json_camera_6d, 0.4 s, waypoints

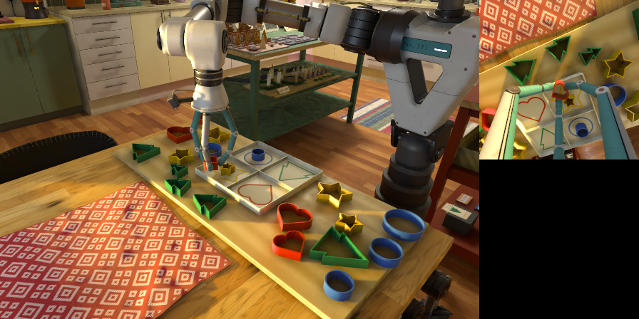R -68 9 844, -1 87 50, 16 -49 86, 24, tips 0 -18 199, 16 10 199, -17 9 199. Base. Camera 503, 1 -87 -50
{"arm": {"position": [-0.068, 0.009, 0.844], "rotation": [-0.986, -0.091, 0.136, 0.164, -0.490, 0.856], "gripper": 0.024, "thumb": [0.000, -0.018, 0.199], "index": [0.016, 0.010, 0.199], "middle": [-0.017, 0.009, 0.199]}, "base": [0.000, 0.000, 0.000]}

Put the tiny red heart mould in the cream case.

{"arm": {"position": [-0.003, 0.021, 0.823], "rotation": [-0.801, 0.294, -0.521, -0.598, -0.406, 0.691], "gripper": 0.010, "thumb": [0.000, -0.012, 0.198], "index": [0.007, 0.004, 0.196], "middle": [-0.010, 0.005, 0.197]}, "base": [0.000, 0.000, 0.000]}
